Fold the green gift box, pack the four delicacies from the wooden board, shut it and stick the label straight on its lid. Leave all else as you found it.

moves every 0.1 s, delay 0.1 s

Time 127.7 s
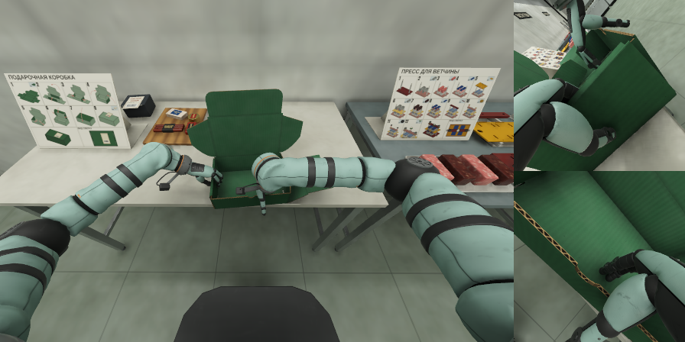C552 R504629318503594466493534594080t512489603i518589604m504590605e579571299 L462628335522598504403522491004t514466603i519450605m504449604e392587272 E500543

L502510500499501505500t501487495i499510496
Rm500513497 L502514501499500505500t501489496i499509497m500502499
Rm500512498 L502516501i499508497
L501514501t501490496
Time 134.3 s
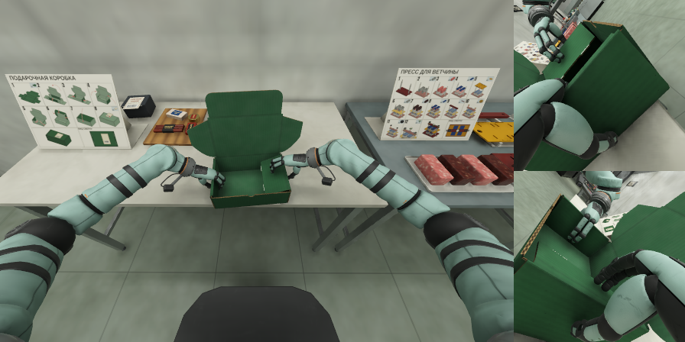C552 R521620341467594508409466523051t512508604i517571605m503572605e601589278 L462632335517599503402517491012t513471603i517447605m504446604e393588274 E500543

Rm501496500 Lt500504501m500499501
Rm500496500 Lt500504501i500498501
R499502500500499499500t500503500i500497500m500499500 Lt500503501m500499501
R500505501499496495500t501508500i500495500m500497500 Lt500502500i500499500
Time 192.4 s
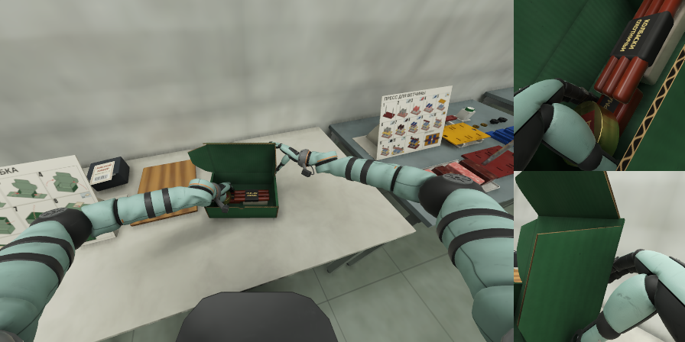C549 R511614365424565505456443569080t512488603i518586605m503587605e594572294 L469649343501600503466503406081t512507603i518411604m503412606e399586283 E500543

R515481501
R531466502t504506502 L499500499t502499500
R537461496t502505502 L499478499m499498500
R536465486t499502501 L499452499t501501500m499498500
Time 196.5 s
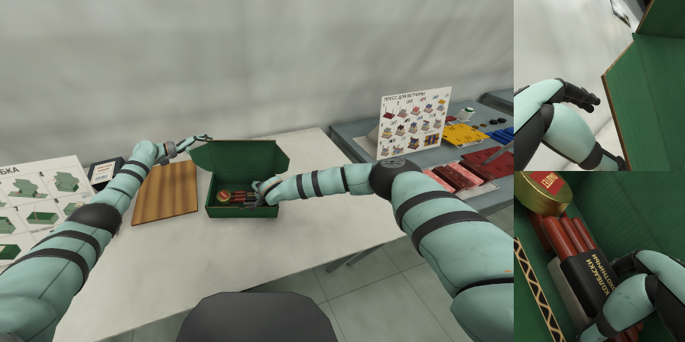C548 R500649346499600504459496591080t513488603i518588605m503588606e572569304 L450614376576565505457557430081t513507604i517413605m503414605e411589289 E500543

hold
Rt501503501
Rm501506500
Rm501506499 L500498496
L500498489500501500500
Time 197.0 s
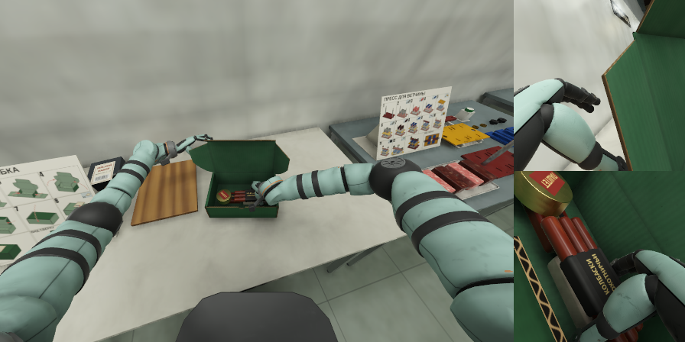C548 R500649346499600504459496591080t513489603i518588605m503588606e572569304 L450614377576565505457557430081t513507604i517413605m503414605e411589289 E500543

Rt501504501 L500499483
Rm501503500 L501500482500499500500
Rm501501501 L503500482500497499500
Rt501505502 L505500482500497499500t501501500
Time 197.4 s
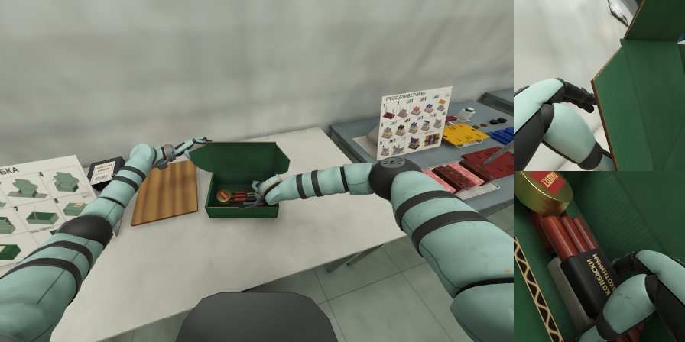C548 R500650345499600503459497591080t513488603i518588605m504593604e572569304 L450614371576565505457557430081t512507604i517413605m503414605e405594282 E500543

Rm500499501 L509499484500498500500
Rm500497501 L512499486500499500500t504503500
Rt501506502m500496501 L515499489t506503500
L517498493t507503499
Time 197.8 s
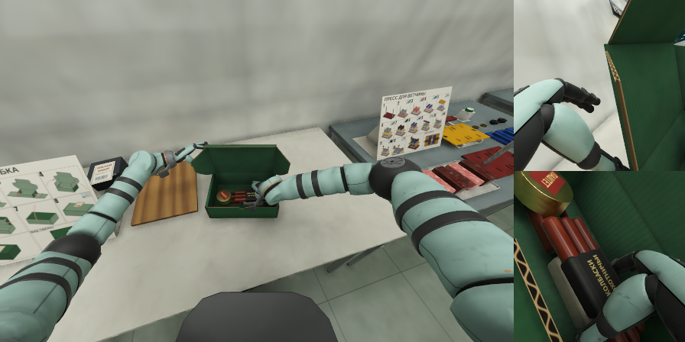C548 R500650345499600503459497591080t512488603i518588605m504594605e572569304 L454614364576565508459557429080t508506604i517413605m503414605e401599274 E500543

Rt502506502m499495502 L518498497t508502499
Rm499494502 L519498500e504500505
Rt502507502m499493502 L509497502t507500500
Rm499492502 L490497503
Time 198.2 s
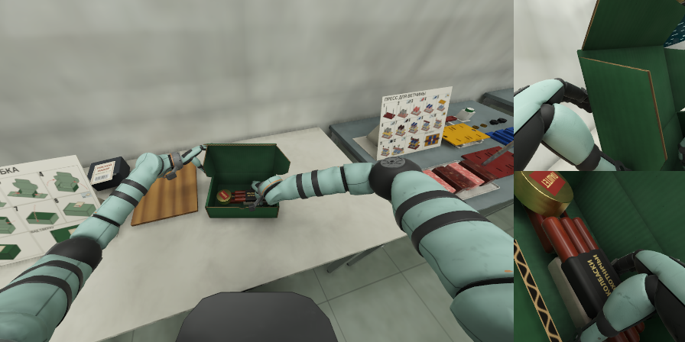C548 R500650345499600503459497591080t512488603i518588605m504594605e572569304 L461614363576565508459557429081t511510603i517413605m503414605e402600273 E500543

R502491499 L480490503t505498501
R501468499m499491502 L482476502t503496501
R501449498t501501501m500498500 L488465501t502495501
R501442494t499496499m500502499e509458504 L492461500t501495501
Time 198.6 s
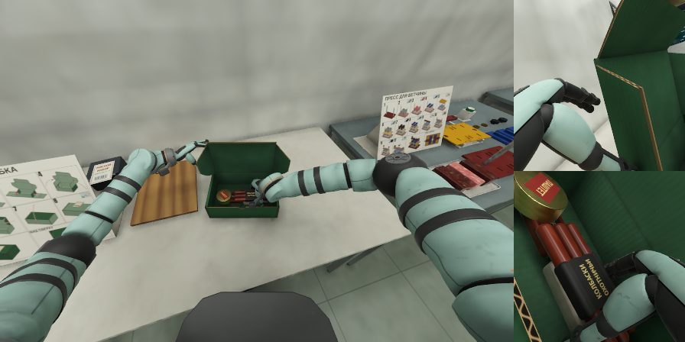C549 R500644345499600502459498591080t514494604i518588605m503587606e574565304 L454609363576564508459557429081t516508603i517413605m503414605e399597273 E500543

R509445490501498506500i500501500 L495469499t498499501
R521451487504494517500 L498484499t496502500
R532457486506490526500t499500500i500499500m501500500 L502495499
R539463486507488532500 Lt498502500
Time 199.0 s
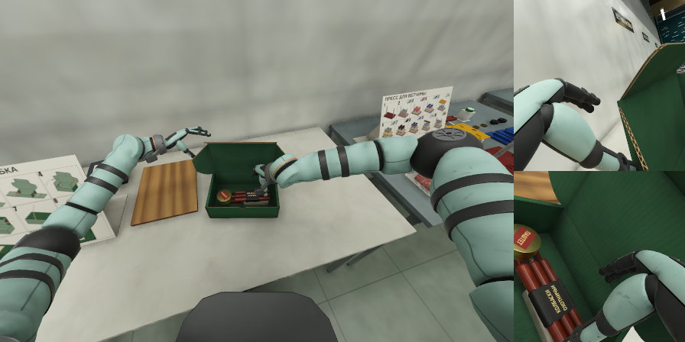C549 R504621342488599505456490589080t513490604i518589604m503588606e588552302 L452597364576564508459557429080t515506604i517413605m503414605e395591274 E500543

R541466486508488534500t500502501i500497501
R541467487509487534500i500499501m500499500
R535471500508488530500i500498501m499500500
R525478523506491523500i500499500m500498500
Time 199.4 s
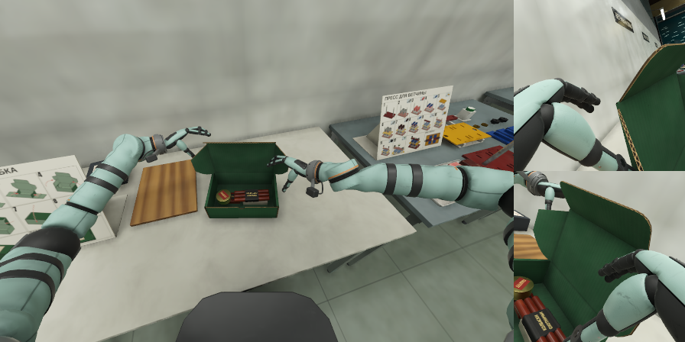C549 R518605337442581509454458578080t513492604i518587605m504588606e616559280 L451597364576564508459557429081t513508604i517413605m503414605e394591274 E500543

R512486542504495515500
R502493552
R494496549i500503499
R488497539500500500500m499500500
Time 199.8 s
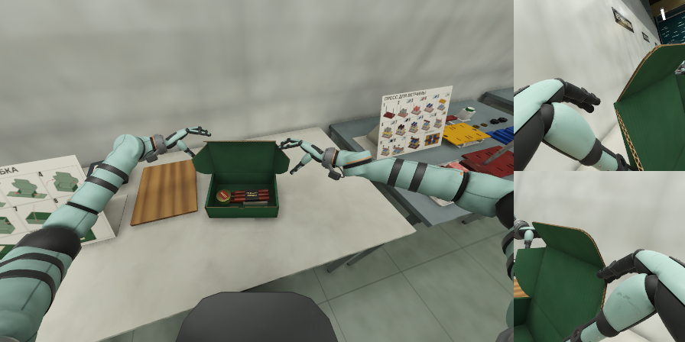C549 R524598352424565508459443571079t513492604i517582606m504586605e614562282 L451597364576564508459557429081t512507604i517413605m503414605e394591274 E500543

R485497523 L503498496
R483497506i501504499 L510498494
R482498495i501505499 L516498493
R482498492i502505498 L518498492
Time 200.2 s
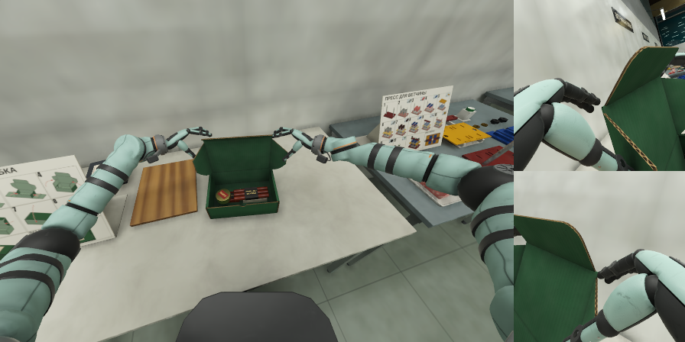C549 R519598363424564507458443571080t513492604i517583606m503586605e605561290 L453597363576565508459557429081t512509604i517413605m503414605e394592273 E500543

R482499491 L518498492
R481499491i503503499 L518498493t502494502
R485498493 L514498495
R491499495i504504498 L507498497t503492503
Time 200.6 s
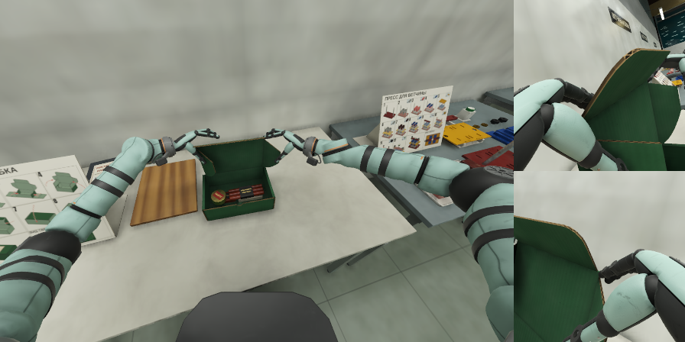C549 R511598361424564508459443571080t513492604i516585605m503586605e603564291 L460597360576565508459557429081t511512603i517413605m503414605e394593273 E500543

R494499495
Ri505503498 Lt502493502
Ri505503498
Ri503502498 Lt500495501
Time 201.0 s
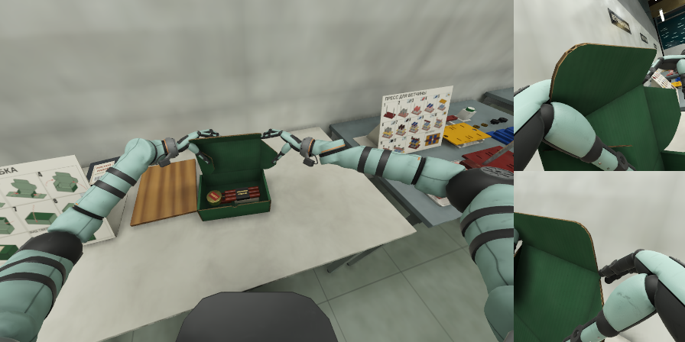C549 R510597361424564508459443571080t513492604i518587605m503586605e602564291 L462597360576564508459557429081t514507604i517413605m503414605e395593273 E500543

Ri502502498 Lt500497501
Ri502502498
Ri502503498 Lt499498501
R505499498i501504497 L497498498500498501500
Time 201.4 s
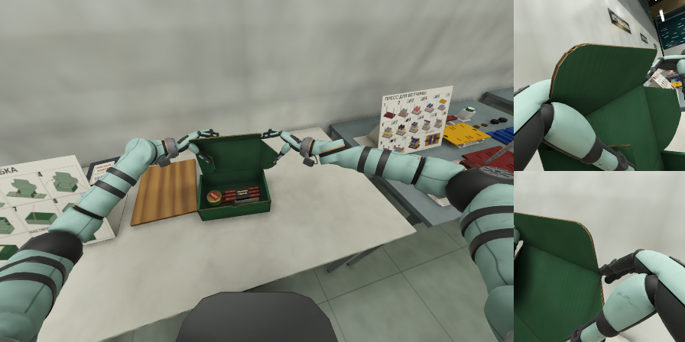C549 R510597361424564508459443571080t513492604i519587605m503586605e602564291 L462597360576564508459557429080t514506605i517413605m503414605e395593273 E500543

R515499499i501504497 L488499495500495501500t499498500e489497491
R522498501i500503498 L481499493500492501500t499499500e485497485
R524497503500499500500i498500500 L478499492501492500500t498500500e486498483
R515498509500497500500i498499500 L477499493501493500500e488499485
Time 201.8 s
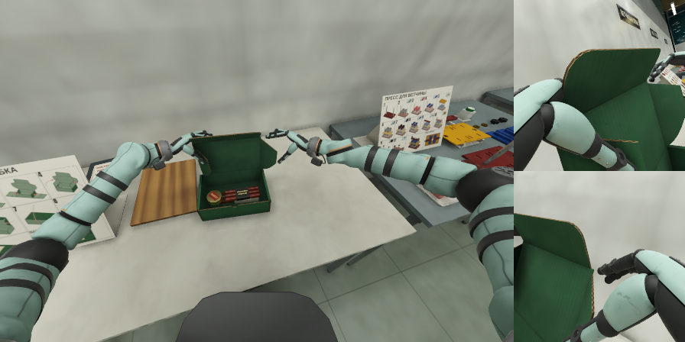C549 R516598361424564507459443571080t513492604i520587605m503586605e605563290 L456597358575565514465557425080t514506604i517413605m503414605e390593269 E500543

R499499518500494500500 L477500496500494500500e490499488
R487500524500493500500 L475500499t499501500
R482500526500493499500 L473499501500499500500
R482500518500494499500i500503499 L479498501t500501500
